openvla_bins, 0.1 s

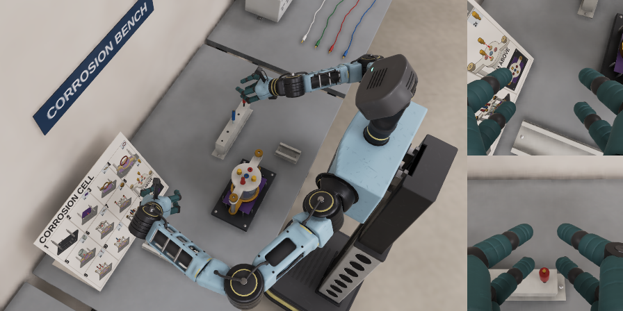R 37 -246 1659, -76 -6 65, 45 -77 45, 21, tips 19 -18 131, 19 19 131, -19 18 131, -19 -18 131. L -214 127 1372, 6 -20 98, 99 12 -4, 59, tips 19 38 131, 19 -38 131, -19 -38 131, -19 37 131. Base. Camera 2329, 3 -50 -87

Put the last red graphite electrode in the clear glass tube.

128 132 134 126 130 129 49 128 128 128 128 128 128 128 128 128 128 128 128 128 128 128 128 128 128 136 128 128 128 128 128 128 128 128 128 128 128 128 128 128 128
